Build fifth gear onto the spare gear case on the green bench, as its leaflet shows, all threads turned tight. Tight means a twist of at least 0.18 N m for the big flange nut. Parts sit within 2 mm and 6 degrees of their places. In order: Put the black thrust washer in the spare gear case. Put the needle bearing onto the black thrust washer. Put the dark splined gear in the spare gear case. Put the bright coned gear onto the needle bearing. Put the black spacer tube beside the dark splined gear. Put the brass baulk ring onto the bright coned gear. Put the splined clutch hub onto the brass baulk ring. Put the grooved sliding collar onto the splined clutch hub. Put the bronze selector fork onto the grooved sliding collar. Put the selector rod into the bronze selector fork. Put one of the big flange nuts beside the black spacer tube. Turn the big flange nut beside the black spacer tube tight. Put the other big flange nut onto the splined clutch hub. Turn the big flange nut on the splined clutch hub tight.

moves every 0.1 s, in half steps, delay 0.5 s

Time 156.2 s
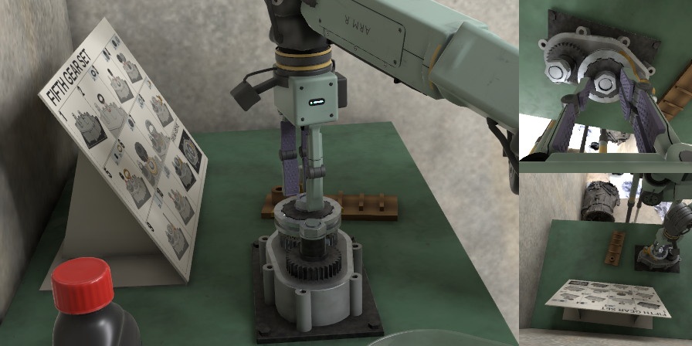C523 R510598468500600500462500593039e565558399

hold
hold
hold
hold
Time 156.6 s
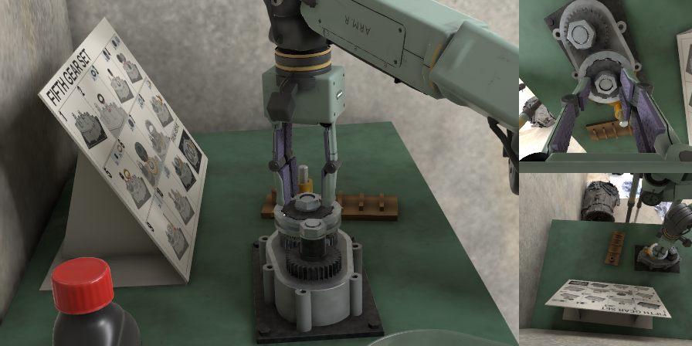C523 R510598468500600500404500529039e565558400

R500500500500550500500
R500500500500598500500e475534492
R500500500500616500500e484524494
R500500500500614500500e494510498
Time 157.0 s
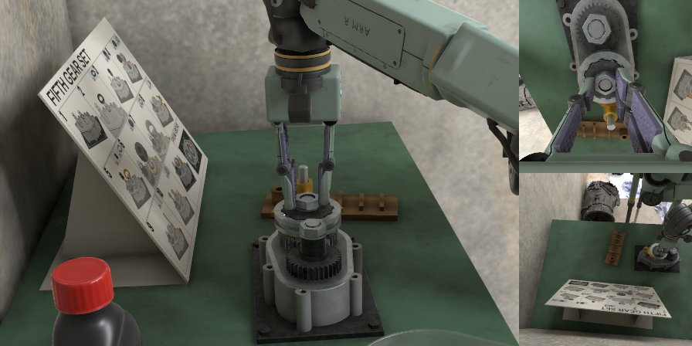C523 R510598468500600500401500511027e565558399

R500500500500614500500e500502500
R500500500500614500500e503498500
R500500500500616500500e503496500
R500500500500614500500e500500500
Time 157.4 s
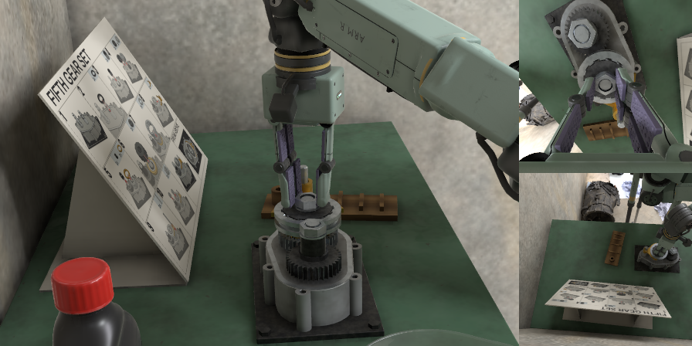C523 R510598468500600500411500546026e562562399

R500500500500616500500e498504499
R500500500500614500500e500500500
R500500500500616500500e502496501
R500500500500616500500e500500500
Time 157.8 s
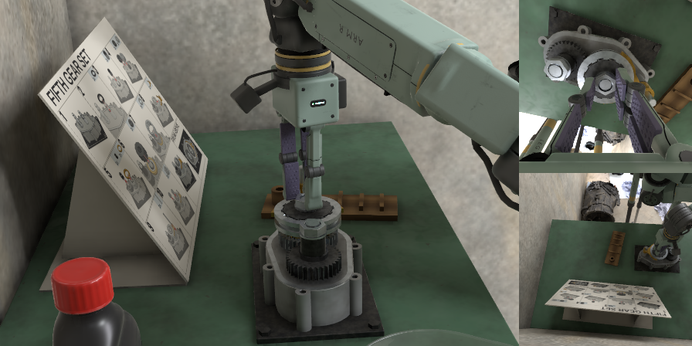C523 R510598468500600500478500598026e561563398

R500500500500614500500e497504500
R500500500498616499500e499498502
R500500500498616499500e502494501
R500500500500614500500e503496500
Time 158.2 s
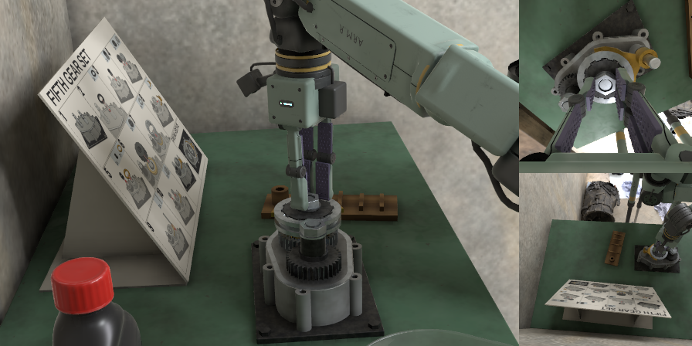C523 R510599468500600500560500580026e561563398

R500500500500614500500e497504500
R500500500500614500500e497504500
R500500500500616500500e500500500
R500500500500616500500e503496500
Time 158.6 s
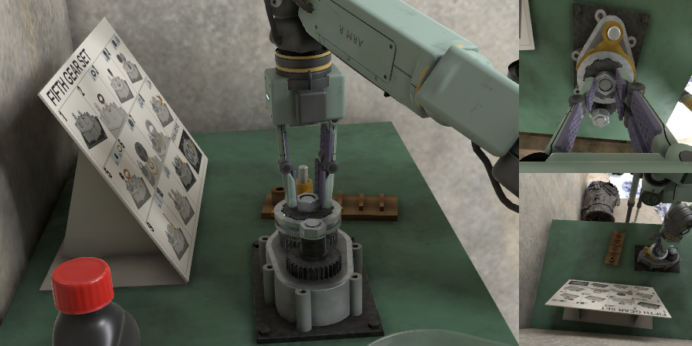C523 R510599468500600500600500505026e561564398

R500500500500614500500e503494503
R500500500500614500500e497504500
R500500500500614500500e494506500
R500500500500608500500e483520499
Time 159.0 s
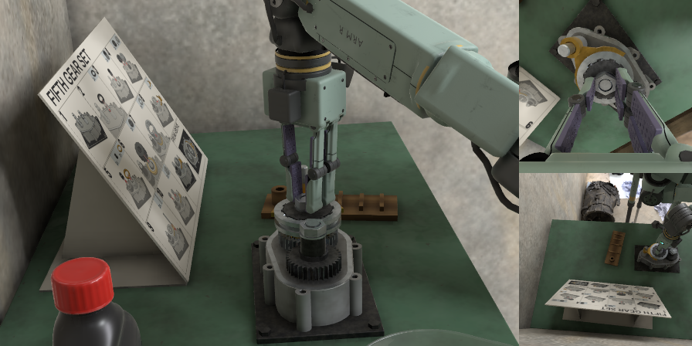C523 R510599468500600500568500427026e561564398

R500500500500568500500
R500500500500526500500
hold
hold
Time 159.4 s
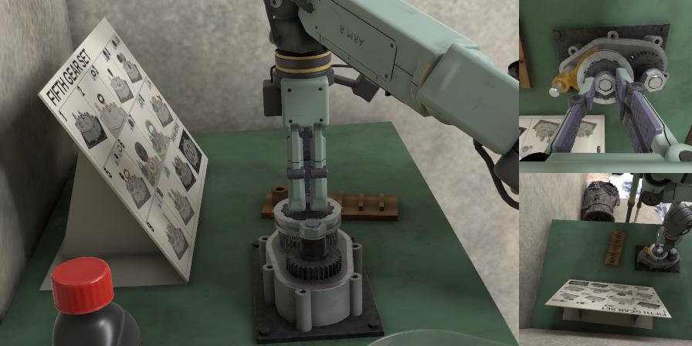C523 R510599468500600500488500401026e561564398

hold
hold
hold
R500502500
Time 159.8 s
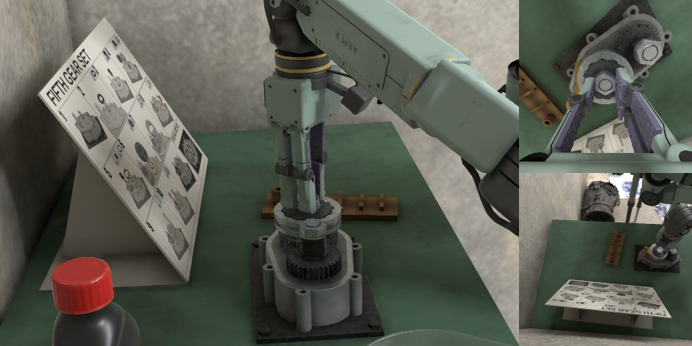C523 R510599468500600500440500420026e559567398

hold
hold
R500502500500498500513
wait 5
R500500500500474500500
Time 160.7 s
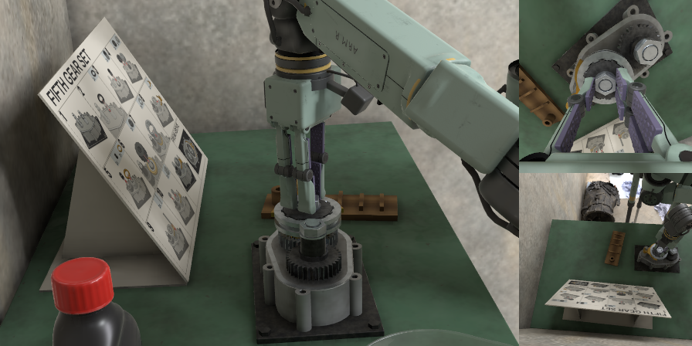C523 R510599468500600500441500420030e559567398

R502500501500428500500e532454506
R502500501500398500500
R500498500500386500500e525464508
R500498500500386500500e504496501
R500500500500386500500e500500500
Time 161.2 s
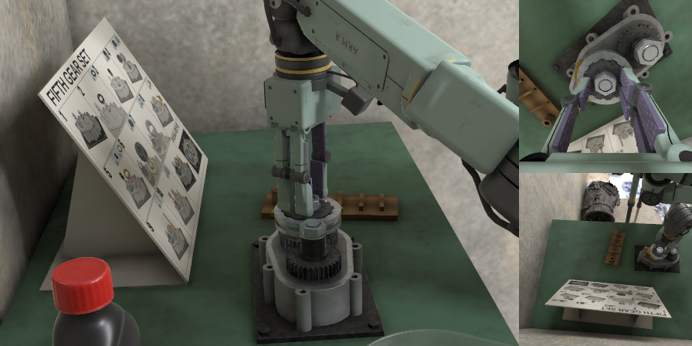C523 R510599468500600500441500419040e559567398

R500500500500388500500e500498500
R500500500500388500500e500500500
R500500500500386500500e500502500
R500500500500384500500e500502500
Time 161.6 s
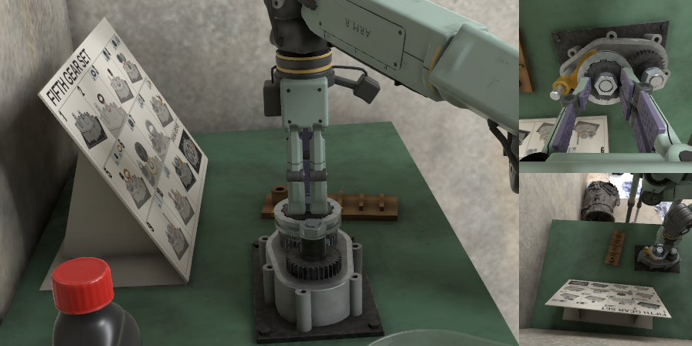C523 R510599468500600500505500400039e565558399

R500500500500384500500e498504499
R500500500500384500500e498502499
R500500500499384502500e501498498
R500500500499384502500e503498500
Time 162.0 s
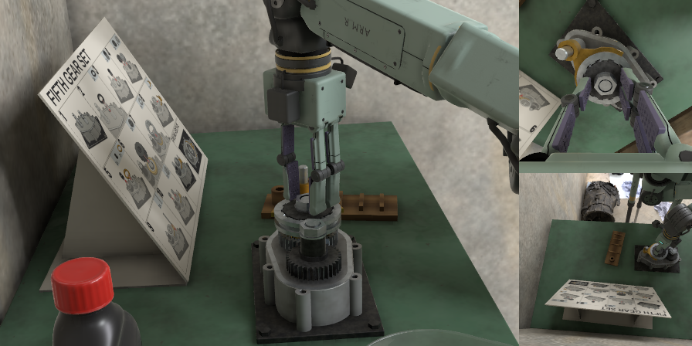C523 R510599468500600500579500439039e565558399

R500500500500384500500e503500500
R500498500500386500500e501500498
R500498500500384500500e498502499
R500500500500384500500e498502499
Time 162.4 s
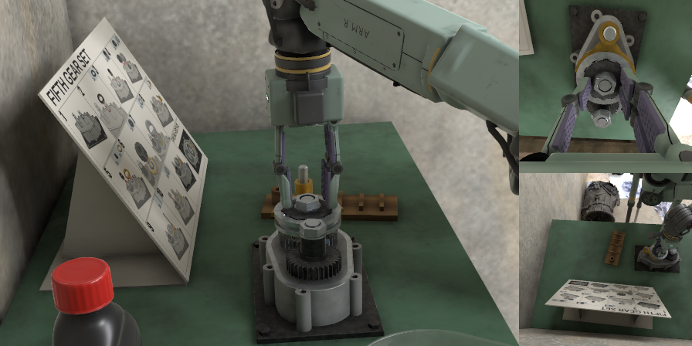C523 R510599468501600500598499521039e565559399

R500500500500384500500e501500498
R500500500500386500500e503498500
R500500500500388500500e502498501
R500500500499386502500e500500500
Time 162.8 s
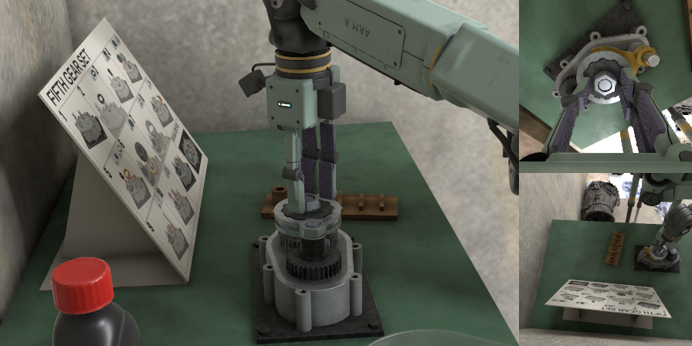C523 R510599468500600500546500589039e565558400

R500500500499382502500e498504499
R500500500500386500500e498502499
R500500500500414500479e499498502
R500502500500458500500
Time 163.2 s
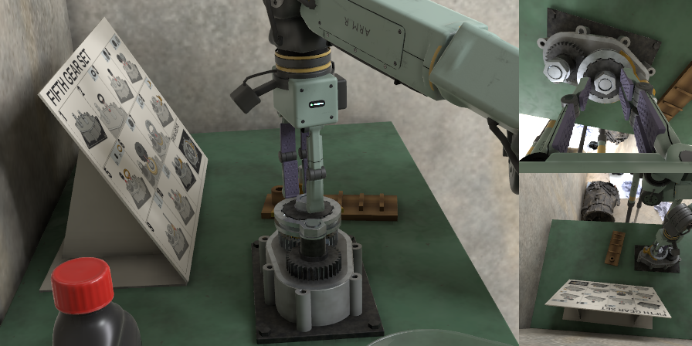C523 R510599468501600500461500592039e565558399

hold
hold
R500500500500500500500
hold
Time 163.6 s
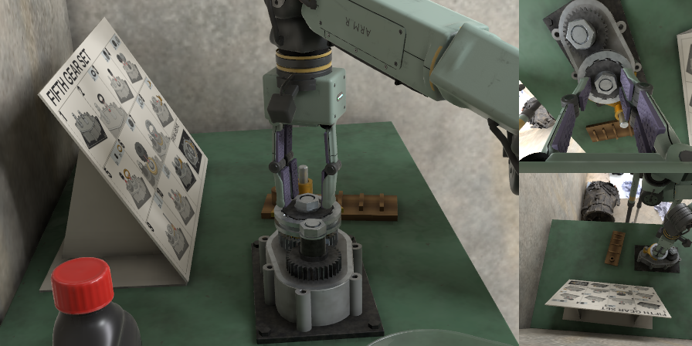C523 R510599468500600500405500530039e565558399

hold
R500500500500548500500
R500500500500598500500e474540491
R500500500501616498500e485522495
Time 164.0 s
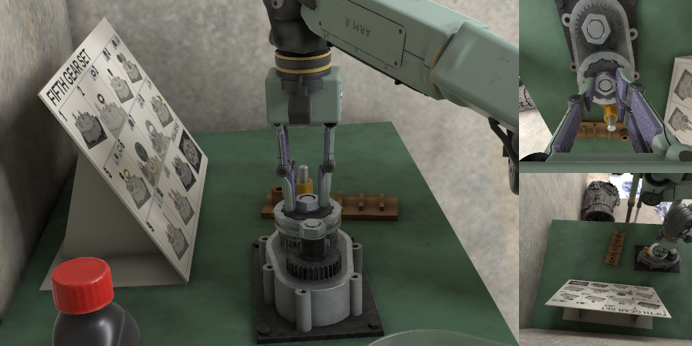C523 R510599468500600500401500512027e565558399

R500500500500612500490e491512498
R500500500500614500500e496506499
R500500500500614500500e502498501
R500500500500616500500e504494501
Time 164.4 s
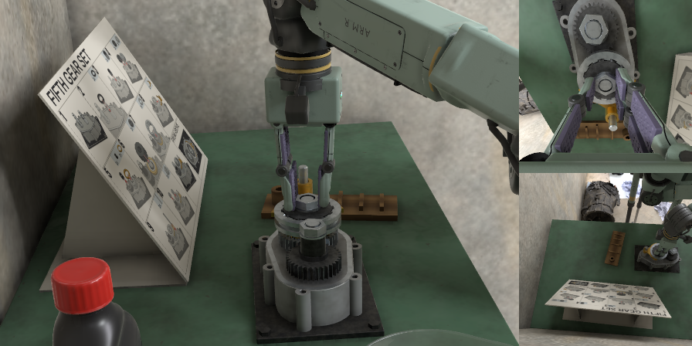C523 R510599468500600500403500525026e564560399

R500500500500614500500e497502500
R500500500498612499500e493506499
R500500500498616499500e499498502
R500500500500616500500e504494501
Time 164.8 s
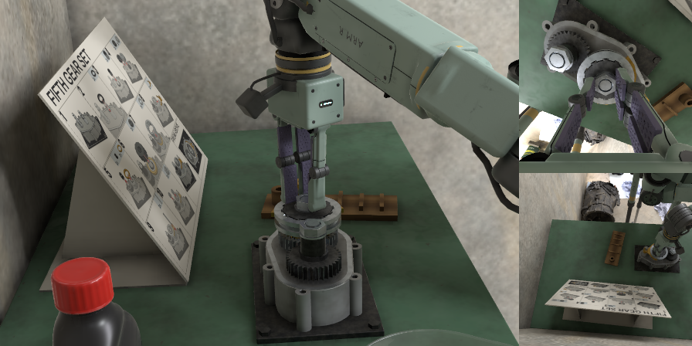C523 R510599468500600500457500590026e561564398

R500500500500614500500e504494501
R500500500500616500500e499500502
R500500500500614500500e497504500
R500500500500614500500e497502500
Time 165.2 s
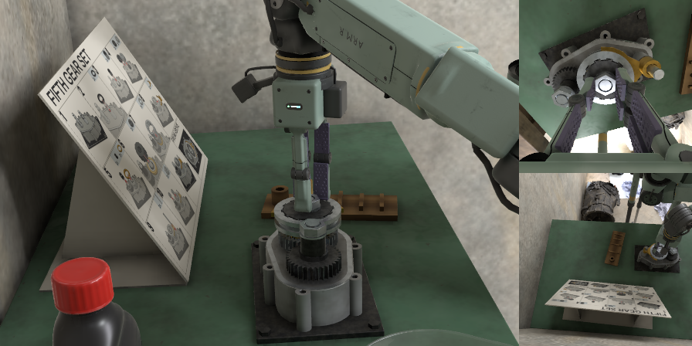C523 R510599468500600500541500591026e561564398

R500500500500614500500e499498502
R500500500500614500500e499498502
R500500500500614500500e500500500
R502500501500616500500e502496501
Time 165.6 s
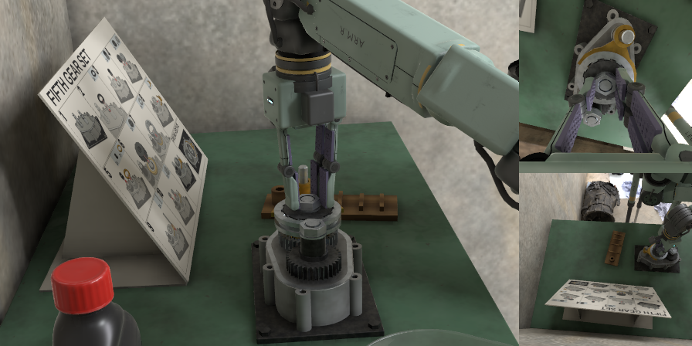C523 R510599468500600500597500526026e562564398

R502500501500616500500e502496501
R502500501500616500500e497502500
R500500500500614500500e497504500
R500500500500614500500e488516498
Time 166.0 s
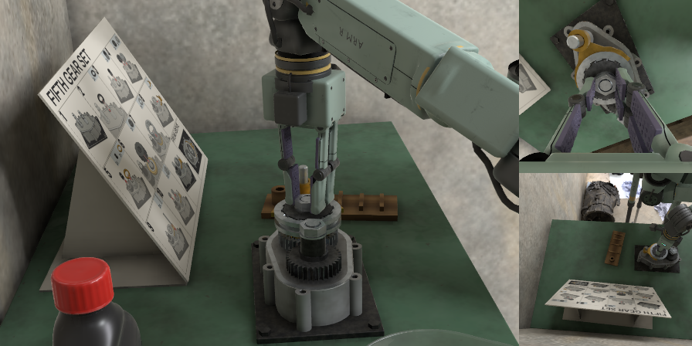C523 R510599468500600500583500444026e561564398

R500500500500608500500e491512498
R502500501500566500500
R502500501500524500500
hold
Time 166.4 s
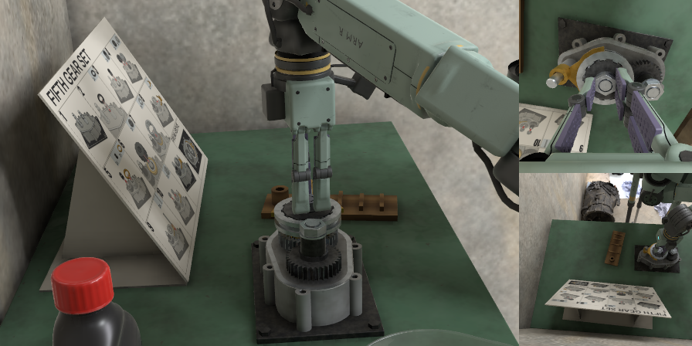C523 R510599468500600500509500400026e561564398

hold
R500500500500500500513
hold
hold
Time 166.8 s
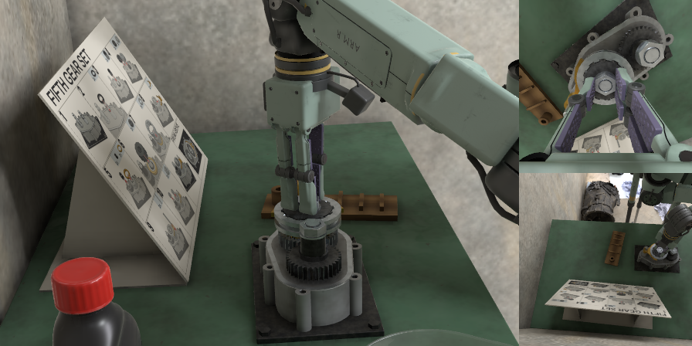C523 R510599468500600500442500419026e560566398

hold
hold
hold
R500500500500474500500e516478503
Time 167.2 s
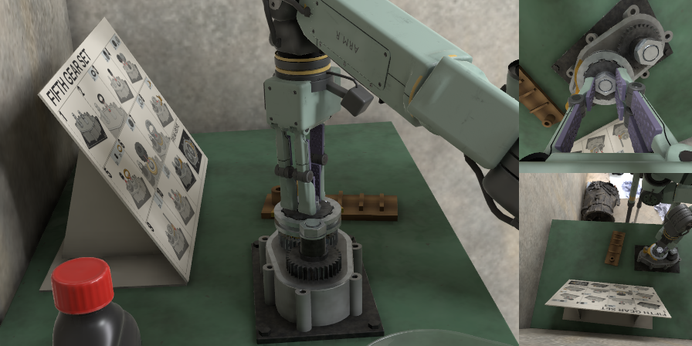C523 R510599468500600500440500420028e559566398

R500500500500428500500
R503500500500396500500e532454509
R501500498500384500500e517478504
R500500500500386500500e504496501
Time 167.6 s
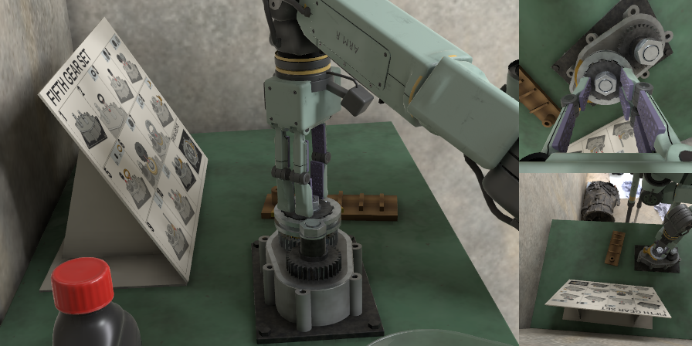C523 R510599468500600500440500420039e559566398

R500500500500386500500e500500500
R500498500500386500500e497502500
R500500500500386500500e500500500
R500500500500384500500e502498501
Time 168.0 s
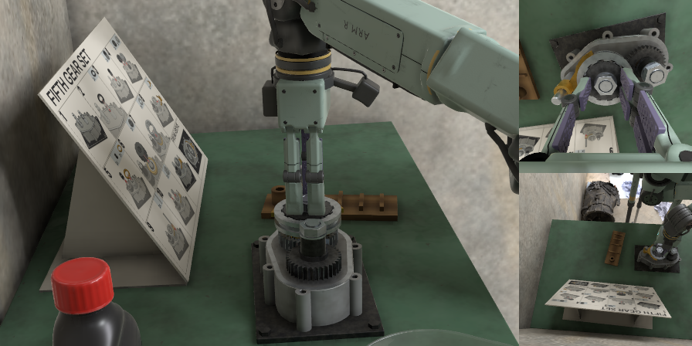C523 R510599468500600500494500400039e564559399

R500500500499386502500e500500500
R500500500499386502500e498502499
R500500500500386500500e498502499
R500500500500386500500e500500500
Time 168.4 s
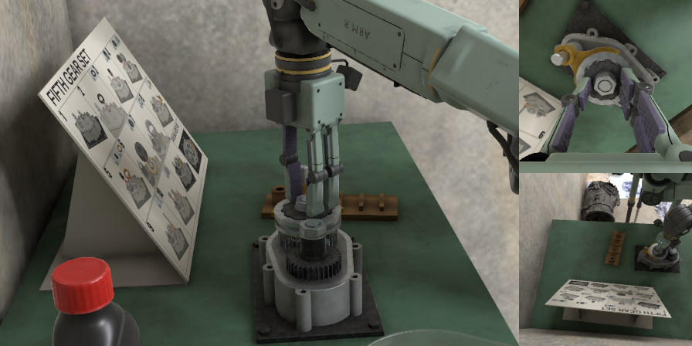C523 R510599468501600500573500431039e565559399

R500500500500386500500e502498501
R500500500500386500500e501500498
R500500500500384500500e500500500
R500500500500386500500e500502500
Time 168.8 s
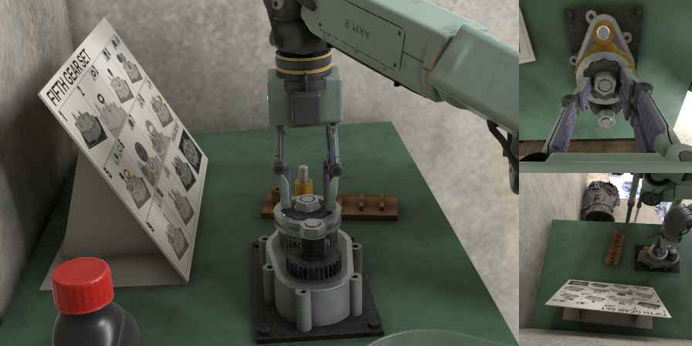C523 R510599468500600500599500511039e565558399

R500500500499384502500e500502500
R500498500499388502500e498502499
R500498500500384500500e500500500
R500500500500386500500e500500500
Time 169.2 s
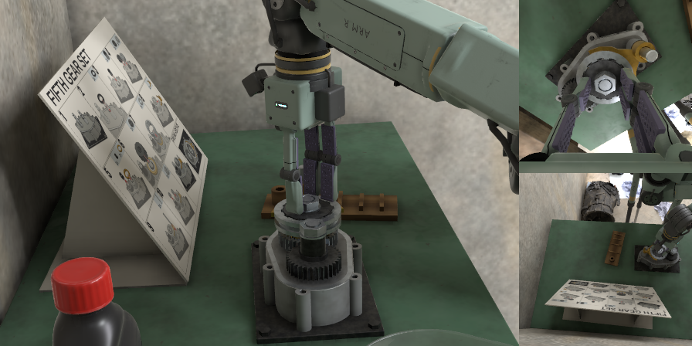C523 R510599468501600500556500583039e565558399

R500500500500384500500e500500500
R500500500500388500500e500500500
R500500500500386500500e497502500
R500500500500412500479e498504499
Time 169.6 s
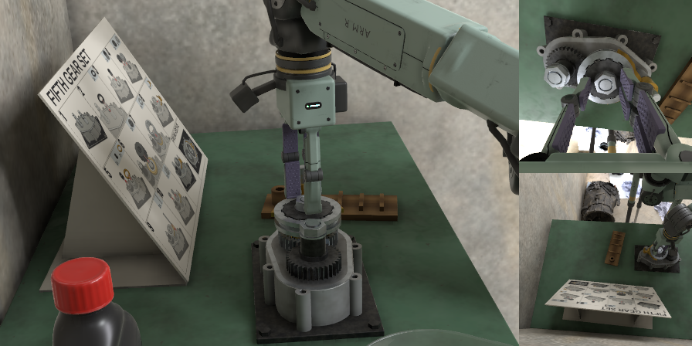C523 R510599468500600500472500596039e565558399

R500502500500456500500
hold
hold
hold
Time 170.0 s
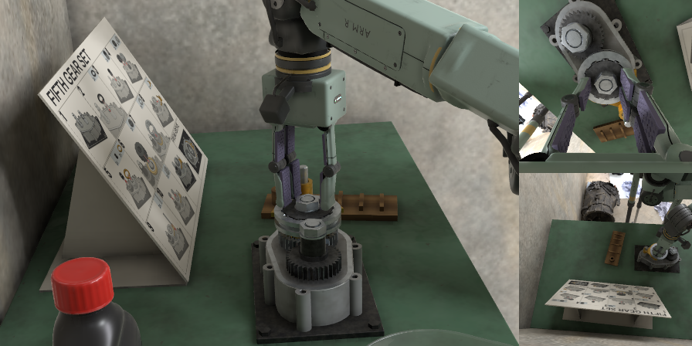C523 R510599468501600500409500540039e565558399

hold
R502500501500548500500
R502500501500596500500e475534492
R500500500500614500500e484524494
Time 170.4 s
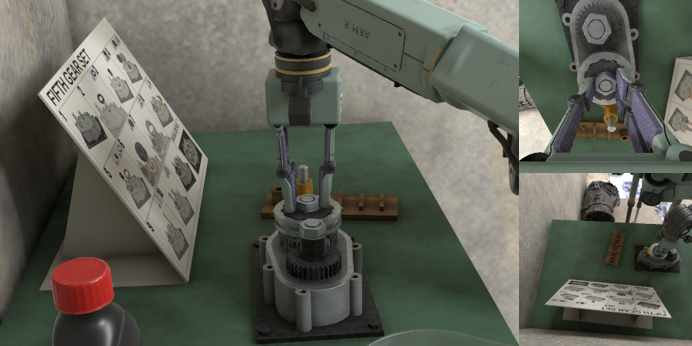C523 R510599468500600500401500511027e565559399

R500500500500618500500e494510498
R500500500500616500500e500502500
R502500501500616500500e501500498
R502500501500614500500e500500500
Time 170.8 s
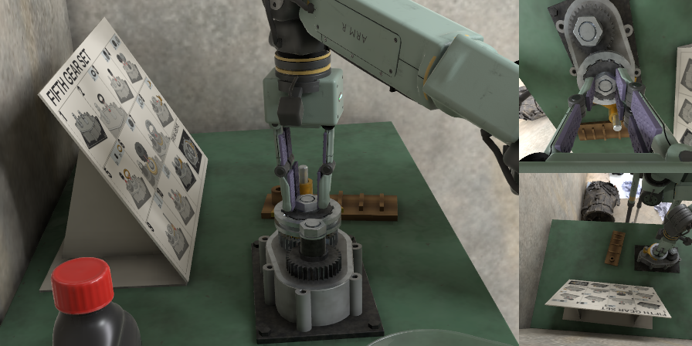C523 R510599468500600500406500534026e563561399

R500500500500616500500e503498500
R500500500500614500500e503498500
R500500500500612500500e496506499
R500500500500612500500e496506499
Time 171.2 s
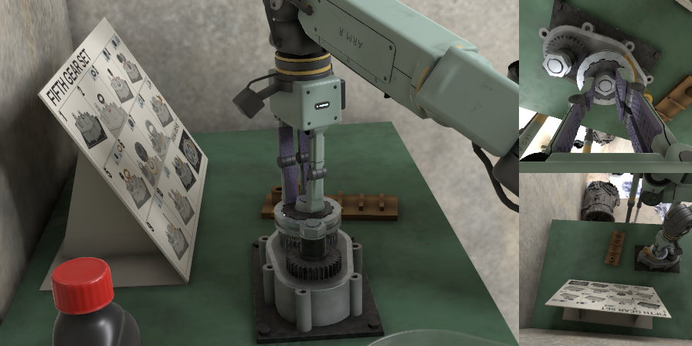C523 R510599468500600500466500594026e561564398

R500500500500616500500e502496501
R500500500500612500500e506492502
R500500500500616500500e506492502
R500500500500614500500e496506499
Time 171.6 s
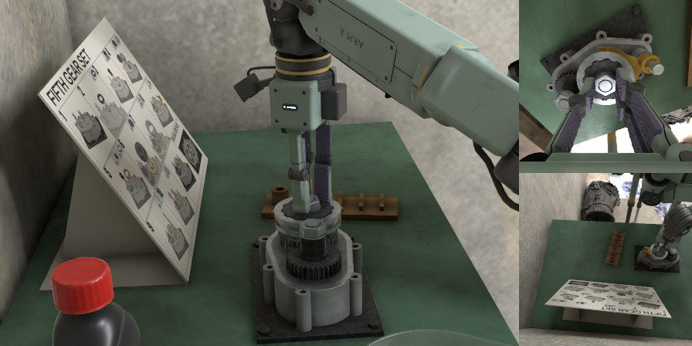C523 R510599468500600500550500587026e562564398

R500500500500612500500e493508499
R500500500500616500500e500498500
R500500500500616500500e506490502
R500500500500614500500e499500502
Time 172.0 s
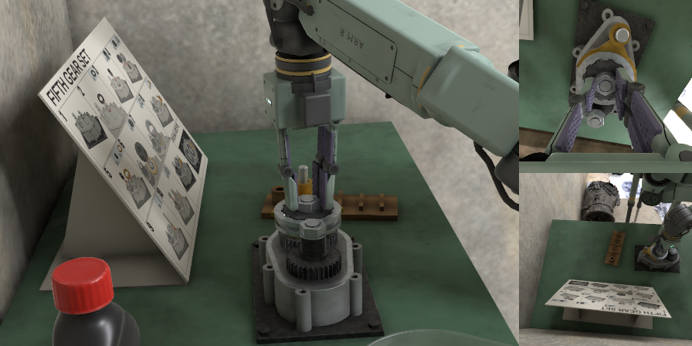C523 R510599468500600500599500517026e562564398

R500500500500610500500e494506500
R500500500500588500500e502496501
R500500500500562500500e502496501
R500500500500542500500
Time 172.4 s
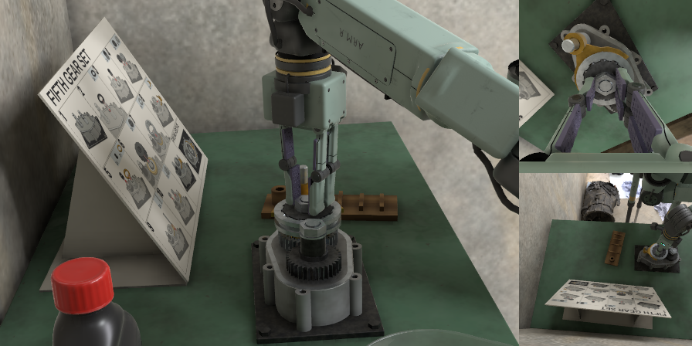C523 R510600468500600500577500436026e561564398

R500500500500528500500
R500500500500516500500
hold
hold
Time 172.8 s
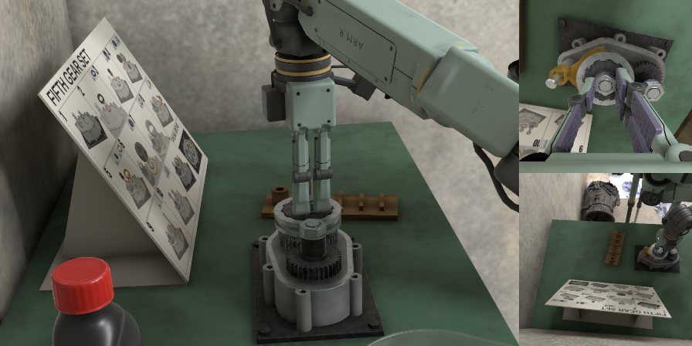C523 R510600468500600500515500401026e561564398

R500500500500502500517
hold
hold
hold
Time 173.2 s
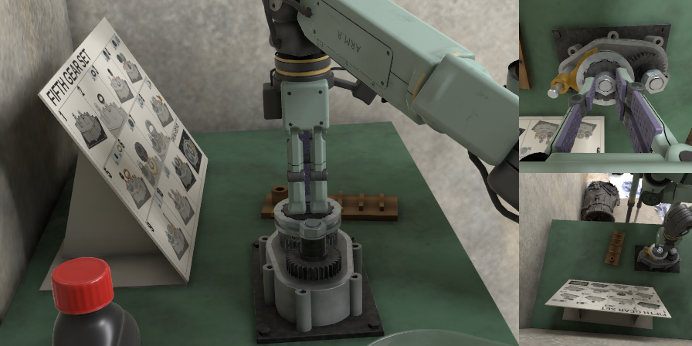C523 R510600468500600500499500400026e560565398

hold
hold
R502494501
R502466501
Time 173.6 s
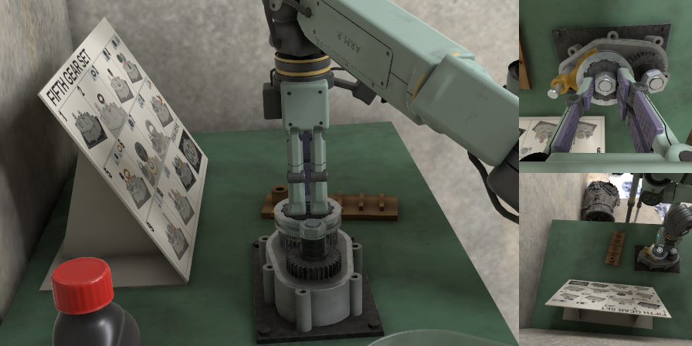C523 R510600468500600500498500400035e560566398

R503434500500500500537e502464513
R517424501e511456515
R533430505e517462511
R544446506
R547466506e510494501
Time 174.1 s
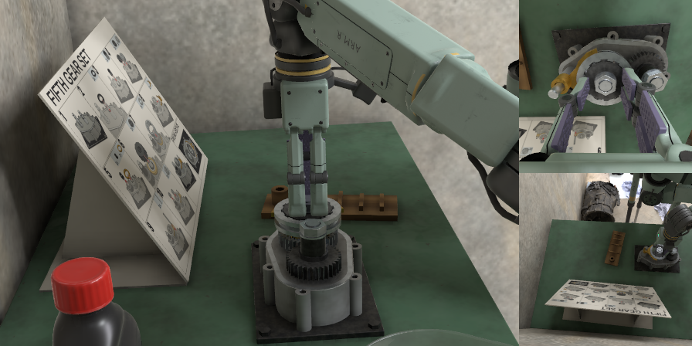C523 R510599468500600500498500400044e560566398

R536482504e504504498
R521490503
R513496500
R506498500
